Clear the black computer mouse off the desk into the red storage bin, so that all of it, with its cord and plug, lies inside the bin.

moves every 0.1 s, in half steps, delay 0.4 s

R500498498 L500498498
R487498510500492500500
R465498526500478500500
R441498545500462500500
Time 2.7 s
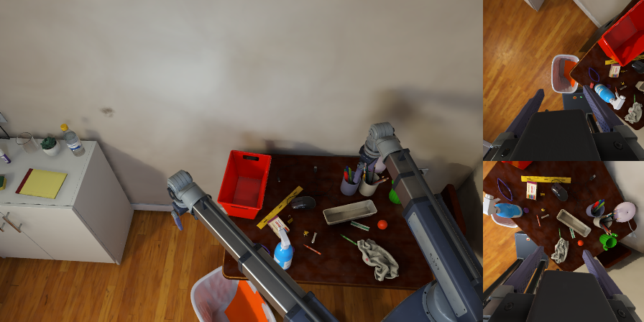C555 R610805450500600500576500565080e615742426 L451805406500600500576500565080e467742387

R424498559500450500500
R415498566500444500500
R413498568500442500500
R413498568500444502500
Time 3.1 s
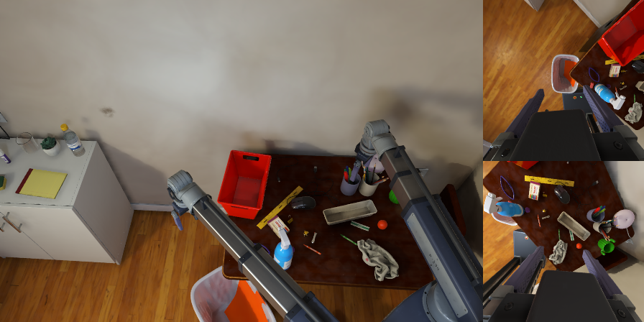C555 R603805456500600500565500576080e609742431 L451805406500600500576500565080e467742387

R413498568502442502500
R421498562502448502500
R435498550500458500500
R459498531500472500500
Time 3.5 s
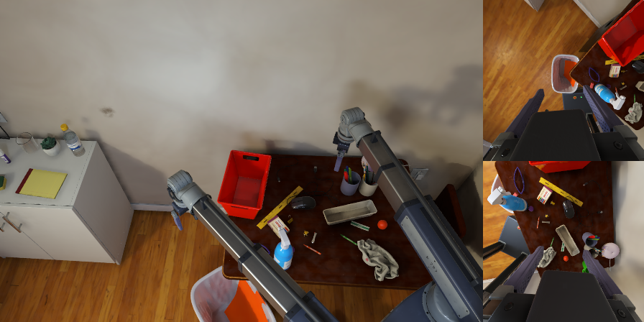C555 R583805472500600499524501597080e593742447 L451805406500600500576500565080e467742387

R483498512
hold
hold
hold
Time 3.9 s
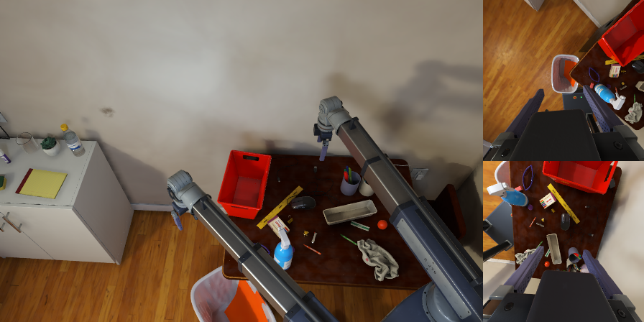C555 R571805482501600500497500600080e581742458 L450805406500600500576500565080e467742387

hold
R502502498 L502502500
R502508498e502510500 L502508500e500510500
R500516498e500518500 L502516498e500518500
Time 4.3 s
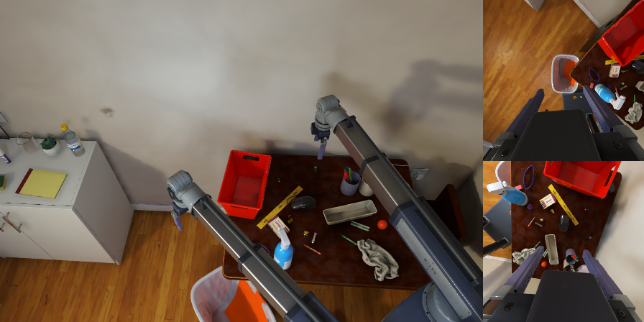C555 R571805482500600500497500600080e580742458 L451805406500600500576500565080e467742387

R500522498e500526500 L500524498e500526500
R500530498e500532500 L500530498e500532500
R502536498e502538500 L500538498e500538500
R502544498e502544500 L502544498e500544500
R502550498e500546500 L502550498e500546500
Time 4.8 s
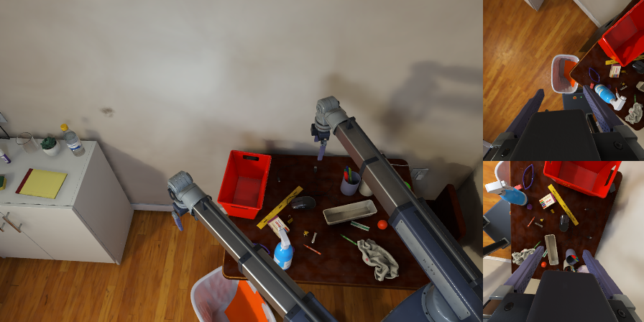C555 R571808482500600500498500600080e580746458 L451808406500600500576500565080e467746387

R500556500e500546500 L500556498e500546500
R500558500e500546500 L500558498e500546500
R500556498e500546500 L500558498e500546500
R500556498e502546498 L502556498e500546500
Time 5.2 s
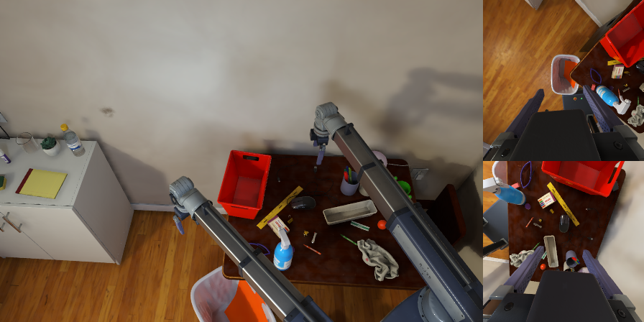C555 R571818481500600500498500600080e581755458 L451818406500600500576500565080e467755387

R500558498e500546500 L502558498e500546500
R502556498e502546500 L500556498e500546500
R502556498e502546498 L500556498e500546500
R502554498e502546500 L500556498e500546500
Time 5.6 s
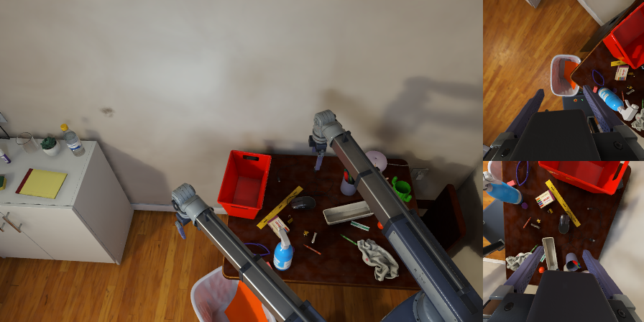C555 R571827482500600500498500600080e580765458 L451826406500600500576500565080e467765387

R500556498e500546500 L502556498e500546500
R500556498e500546500 L502556500e500546500
R500556498e500546500 L502556500e500546500
R500556498e500546500 L500558498e500546500
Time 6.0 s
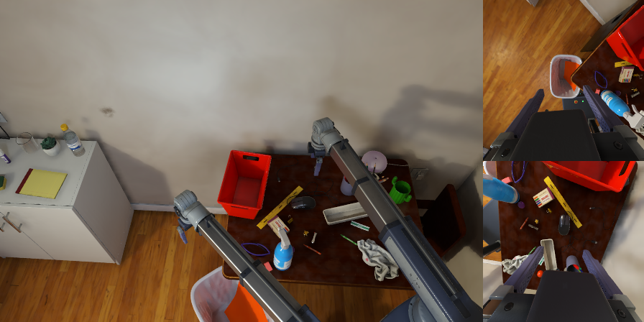C555 R571838482500600500498500600080e581775458 L451838406500600500576500565080e467775387

R500558498e500546500 L500558498e500546500
R502558498e502546500 L500558498e500546500
R502556498e502546500 L500556498e500546500
R502556500e502546500 L502556498e500546500
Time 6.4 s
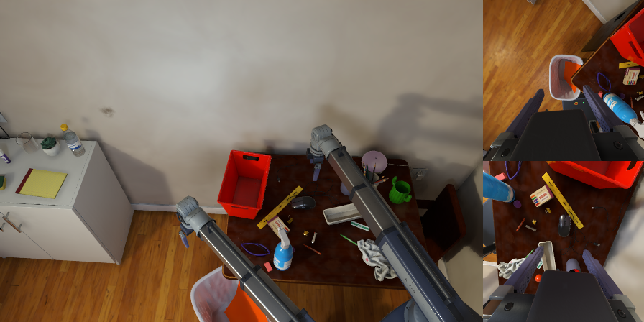C555 R571847482500600500498500600080e580785458 L451847406500600500576500565080e467785387

R500556500e500546500 L502556498e500546500
R500556498e500546500 L500556500e500546500
R500554498e500546500 L500556500e500546500
R500558498e502546500 L500558498e500546500
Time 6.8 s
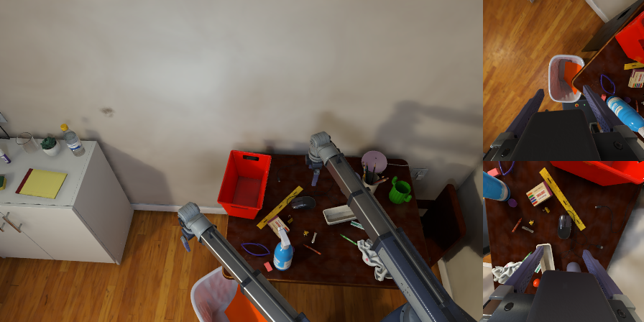C555 R571856481500600500498500600080e581795458 L451856406500600500576500565080e467795387

R500556498e502546500 L502556498e500546500
R502558498e502546500 L502558498e500546500
R502554498e502546500 L500554498e500546500
R502558500e500546500 L500558498e500546500
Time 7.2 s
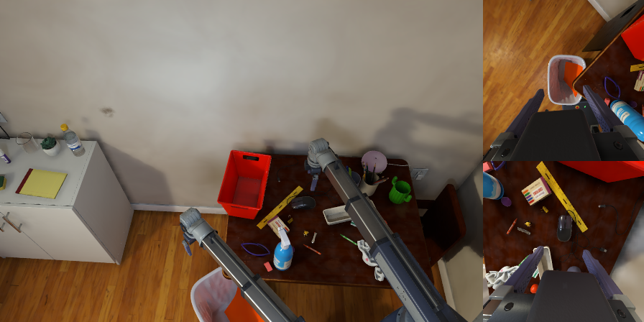C555 R571868482500600500498500600080e580805458 L451868406500600500576500565080e467805387

R500556500e500546500 L500556498e500546500
R500556498e500546500 L502556500e500546500
R500556498e500546500 L500556500e500546500
R500554498e500546500 L500554498e500546500
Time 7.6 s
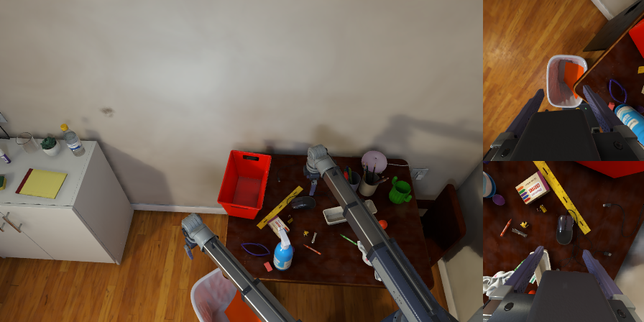C555 R571877481500600500498500600080e581815458 L451877406500600500576500565080e467815387

R500554498e500546500 L500554498e500546500
R500548498e502546500 L502548498e500546500
R502540500e502544500 L502540500e500544500
R502530500e502532500 L500530500e500532500
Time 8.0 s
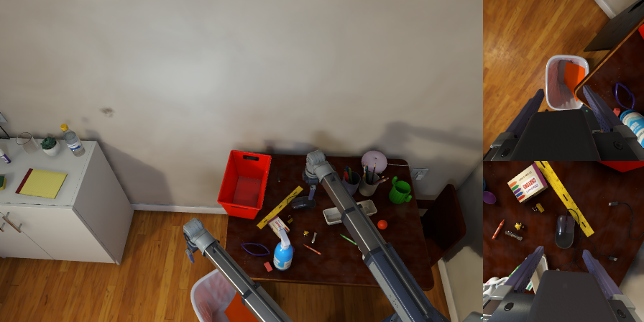C555 R571887482500600500498500600080e580825458 L451886406500600500576500565080e467825387

R500518498e500522500 L500518498e500522500
R500510498e500512500 L500510498e500512498
hold
hold
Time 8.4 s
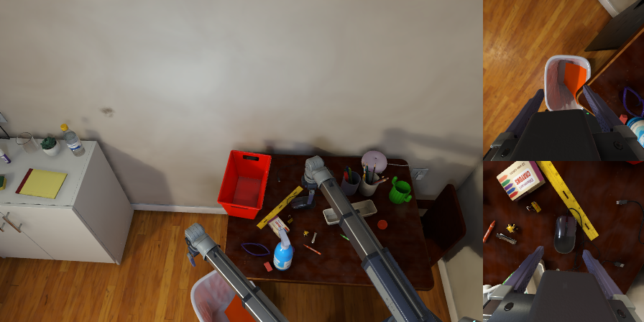C555 R571896482500600500498500600080e581834458 L451896406500600500576500565080e467834387

hold
R500500498 L502502498
R500514498e502516500 L502514498e500516500
R500530498e502532500 L500530498e500532500
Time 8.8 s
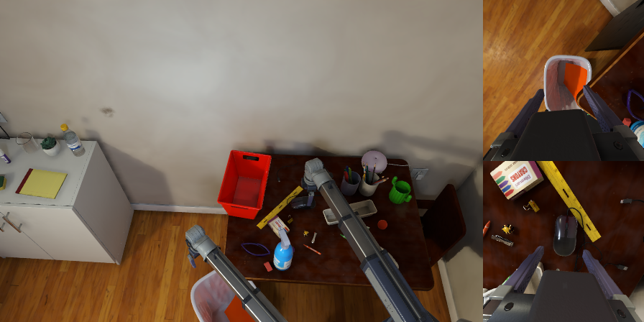C555 R571898482500600500498500600080e580835458 L451898406500600500576500565080e467835387

R502546500e502542500 L500546500e500542500
R502556500e502546500 L500556500e500546500
R500556500e500546500 L502556500e500546500
R500554498e500544500 L500554498e500544500
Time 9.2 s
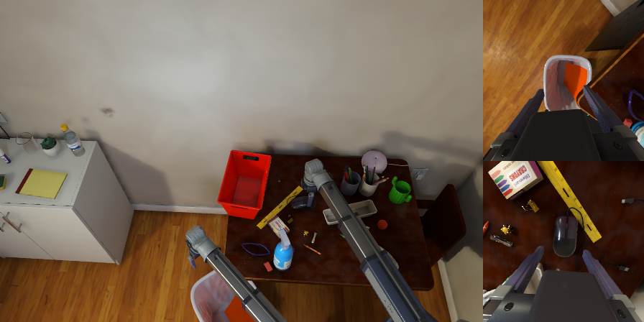C555 R571901481500600500498500600080e580839458 L451901406500600500576500565080e467839387

R500552498e500546500 L500552498e500546500
R500540498e502542500 L500540498e500542500
hold
hold
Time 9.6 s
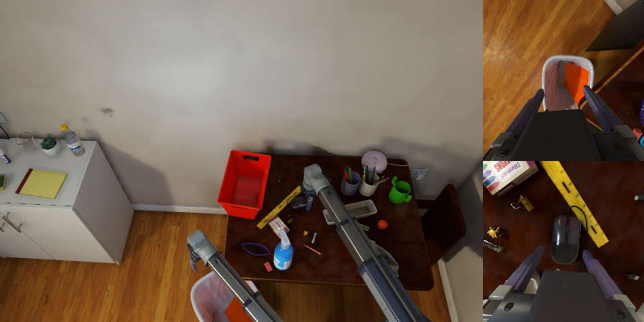C555 R571913481500600500498500600080e580849458 L451913406500600500576500565080e467849387

hold
hold
hold
R502498500500500500460
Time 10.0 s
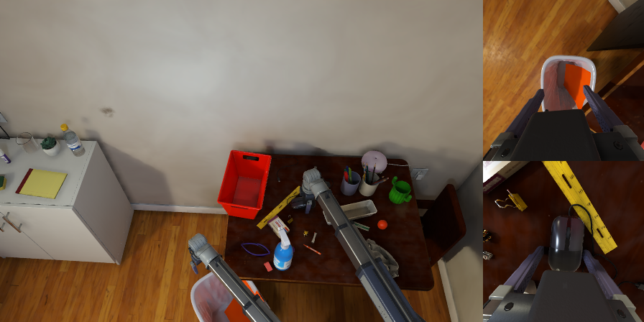C555 R571917482500600500498500600080e580854458 L451917406500600500576500565080e467854387

R502498500500500500460
R500498498500500500460
R500498498
R500498498500500500460
R500498500500500500460
R500498500500500500490
R502498498500500500490
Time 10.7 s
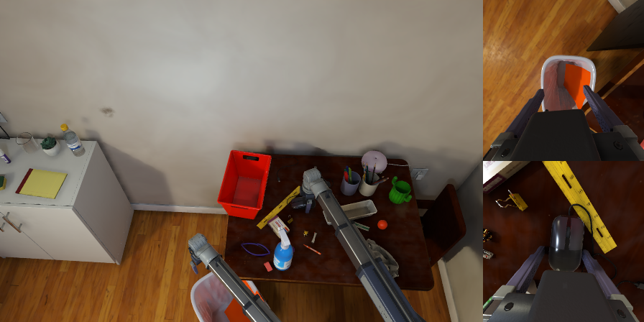C555 R571917481500600500498500600067e580854458 L451917406500600500576500565080e467854387

R502498498500500500490
hold
hold
hold
hold
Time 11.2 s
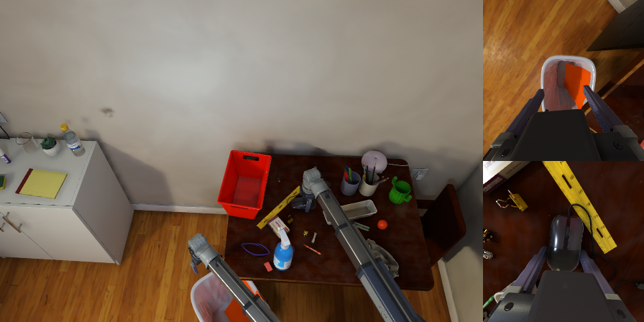C555 R571917481500600500497500600065e581854458 L451917406500600500576500565080e467854387

R500496498 L500496500
R500488498e500492498 L500490500e500492500
R500478500e500482498 L502478498e500482500
R500468500e502470500 L502468498e502470498
R500458498e502462498 L502460498e500462500
R502450498e502458498 L500452500e500458500
R502442498e502454498 L500442498e500454500
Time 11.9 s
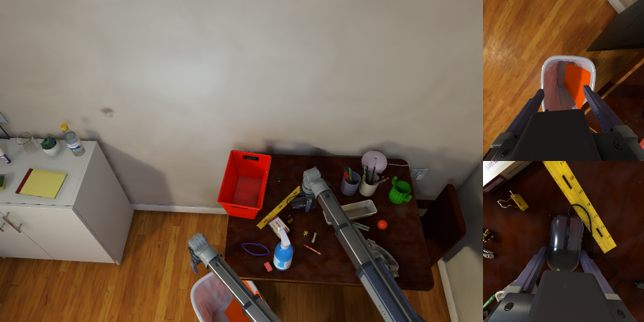C555 R571915482500600500498500600065e580852458 L451915406500600500576500565080e467852387

R500438500e502454498 L500438498e500454500
R500436498e500454498 L500438498e500454500
R500438498e502454498 L500440500e500454500
R500438498e502454498 L502438498e500454500
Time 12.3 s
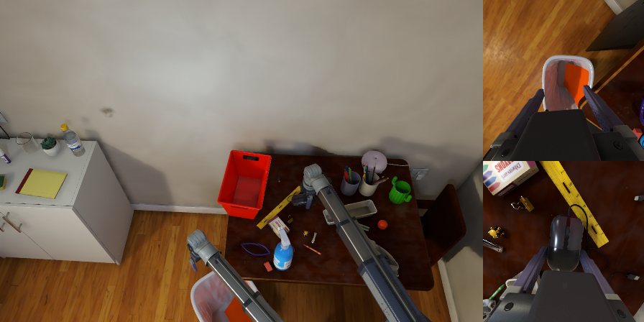C555 R571906481500600500498500600065e581844458 L451906406500600500576500565080e467844387

R500438500e502454498 L502438498e500454500
R500438498e502454498 L500438498e500454500
R502438498e502454498 L500438500e500454500
R502438498e502454498 L500440498e500454500
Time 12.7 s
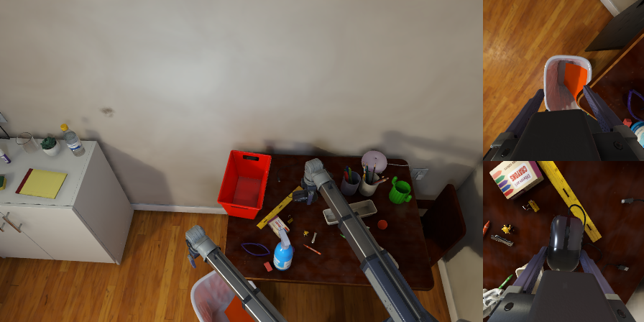C555 R571895482500600500498500600065e580833458 L451895406500600500576500565080e467833387

R502438500e502454498 L502440498e500454500
R500438500e502454498 L500440498e500454500
R500438498e502454498 L500438500e500454500
R500438498e502454498 L500438500e500454500
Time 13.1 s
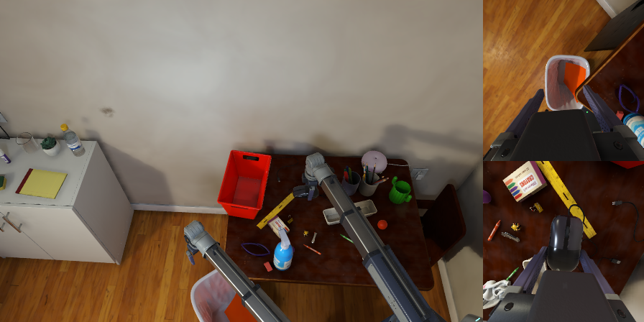C555 R571886481500600500498500600065e580824458 L451886406500600500576500565080e467824387

R500436498e502454498 L502438498e500454500
R500436498e502454498 L502438498e502454500
R500438498e502454498 L502438498e500454500
R502438498e502454498 L500440498e500454500
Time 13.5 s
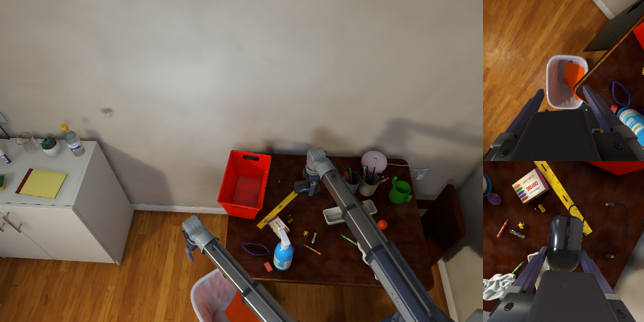C555 R571875482500600500498500600065e580814458 L451875406500600500576500565080e467814387

R502438498e502454498 L500440498e500454500
R502438498e502454498 L500440498e500454500
R500444500e502454498 L500444498e500454500
R500452500e500456500 L500454498e500456500
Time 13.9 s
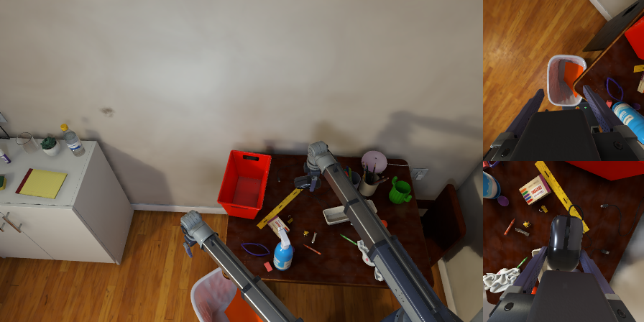C555 R571866481500600500497500600065e580803458 L451866406500600500576500565080e467803387

R500466498e502468498 L502466498e500468500
R500480498e502484498 L502480500e500484500
hold
hold
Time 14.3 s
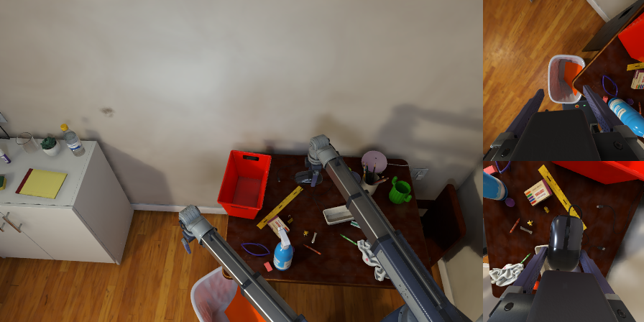C555 R571857482500600500497500600065e580794458 L451857406500600500576500565080e467794387

R502498498
L500498498
hold
R500498500502500502500 L502498498
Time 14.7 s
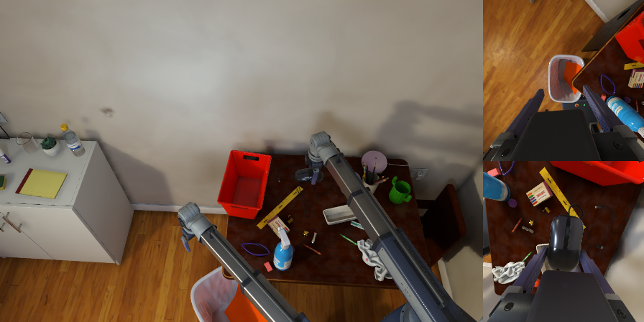C555 R571854482500600500498500600065e580792458 L451854406500600500576500565080e467792387

R505496506513494505500 L515498506502504502500
R512492515527488509500 L530498517506508501500
R519484526542482513500 L548496529508512501500
R524470533554478516500 L561496537510516503500
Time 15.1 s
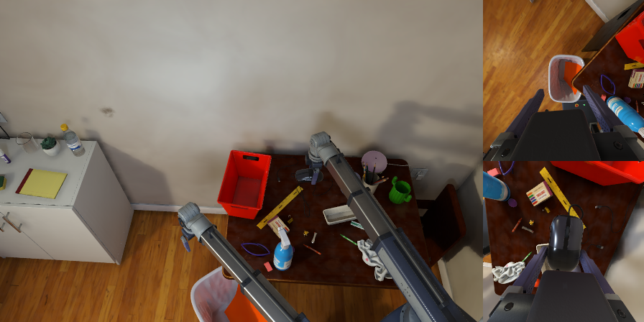C555 R571854482500600500497500600065e581792458 L451854406500600500576500565080e467792387

R526454537562476513500 L567496543513518505500
R526440537565476509500 L567494541512516503500
R526424537567478504500 L570494544514518502500
R526410535567482504500 L574494550514520502500
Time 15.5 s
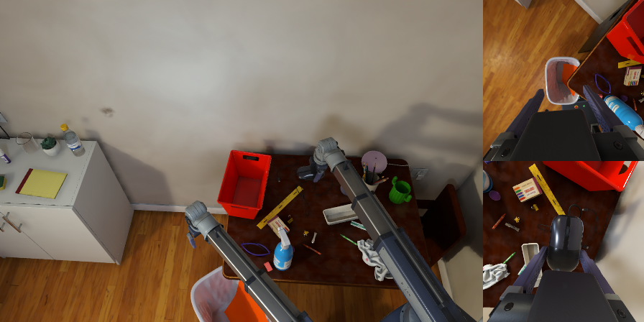C555 R575852487490596526487472595065e589792447 L460854412499600505581498559080e476792388

R528398533567488504500 L585492555517522504500
R530386533569492506500 L596490561519524504500
R528378531567496506500 L602488563519524504500
R527374527563500507500 L604488566519524504500
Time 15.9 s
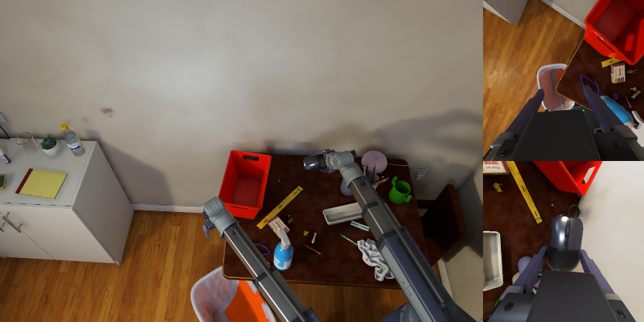C555 R580838495479574564475433570065e601792431 L474854421498599515588495547080e489792391

R527374523561504509500 L604486566521524504500
R527374521558504511500 L604484566520526502500
R524376519556504512500 L607482568520526502500
R526376517554504512500 L609480568520524502500
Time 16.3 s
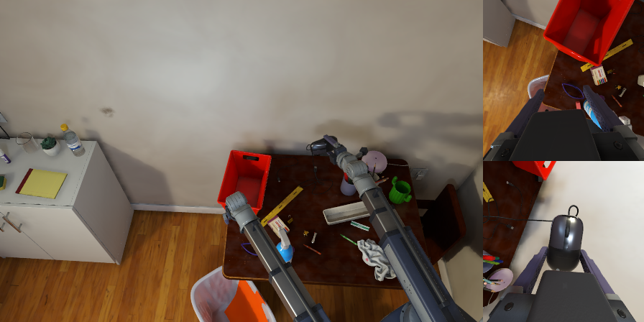C555 R586815501475537590476408531065e608792421 L495852435499596528595493530080e507792395

R526376515554504514500 L611478570522524501500
R526376513556504514500 L611476570522524501500
R526378513556506514500 L613474572522524501500
R528380513556506512500 L615474571522524501500
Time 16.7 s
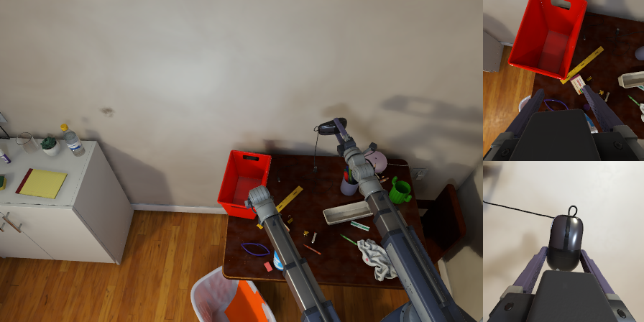C555 R592790506477497597484402494065e612792420 L518849449503591541599491511080e524792399

R527386511556504512500 L615472571522524501500
R525392509556504512500 L615470569522522501500
R525398507556504512500 L615470569522522501500
R527408507556504512500 L612468568522520501500
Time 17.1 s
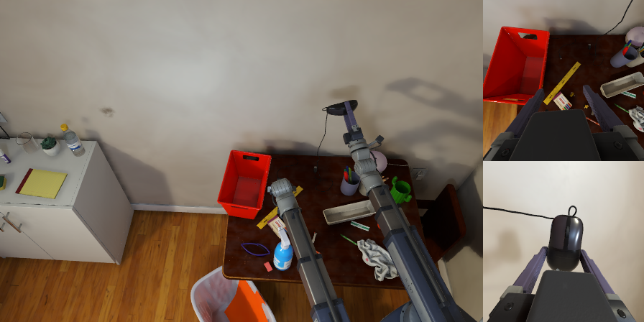C555 R598764509482455587491412453065e614792428 L545844466511583555599493490080e541792406

R523424505550504510500 L597470559520518502500
R516442502539502508500 L580474547516514502500
R510466499525502505500 L545484527510508501500
L517490510
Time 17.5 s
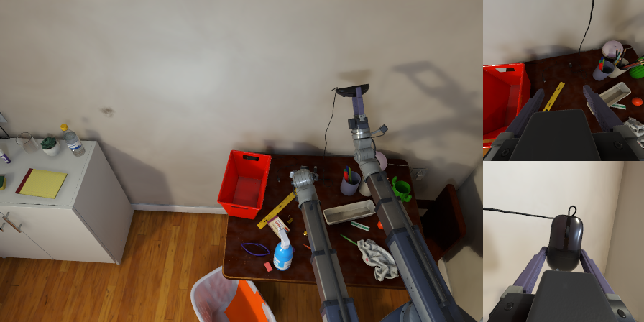C555 R603746510488427567495433426065e615792443 L567839479518575564597497476080e557792414

R500494496502500500500
L498496496
hold
hold
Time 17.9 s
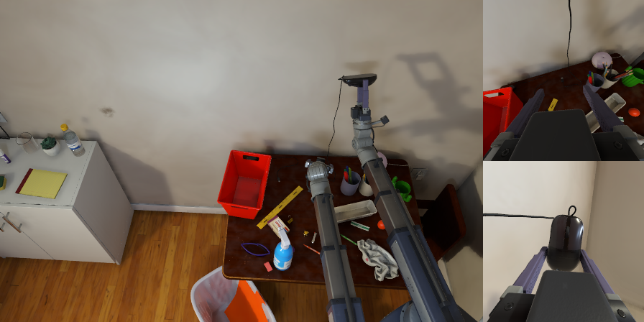C555 R606739511492415552496448415065e615792453 L578836486522570568595500469080e565792418

R498496498
R496496496 L498496496
hold
L498496496
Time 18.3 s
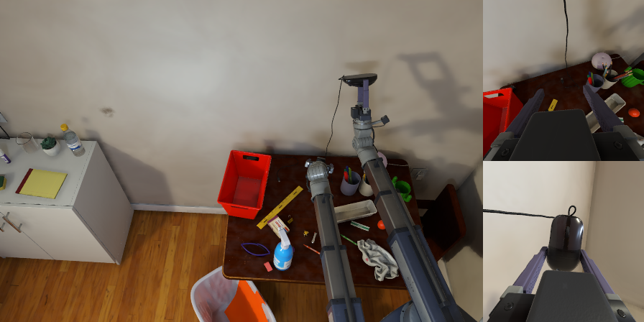C555 R606739511492415552496448415065e615792453 L578836486522570568595500469080e565792418

hold
hold
R498494496
R498488496e500492500 L500490496e498492500
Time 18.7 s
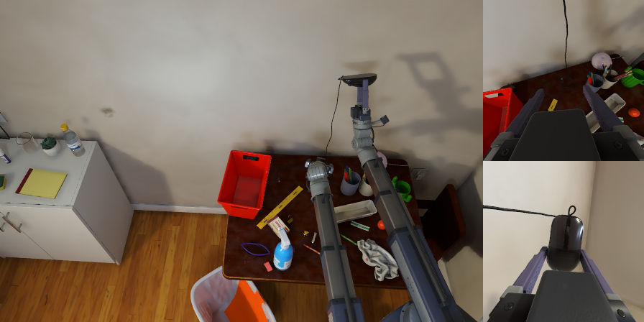C555 R606739511492415552496448415065e615792453 L578836486522570568595499469080e565792418

R498478496e500482500 L500478496e498482500
R500464496e500470502 L500466498e498470500
R500456496e500462502 L498456498e498462500
R500446496e499456506 L498446498e498456496
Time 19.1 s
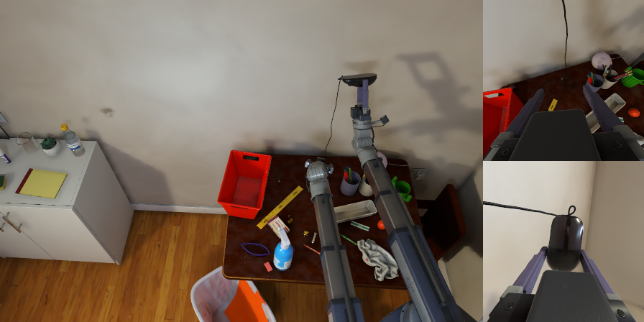C555 R606738511492415552496448415065e615791453 L578835486522570568595499469080e565791418

R498436496e497454510 L498438496e497454492
R498438496e497454510 L500440496e497454494
R498440498498500500500e499454506 L500442498e500454496
R500442496e500454502 L500444498e500454500
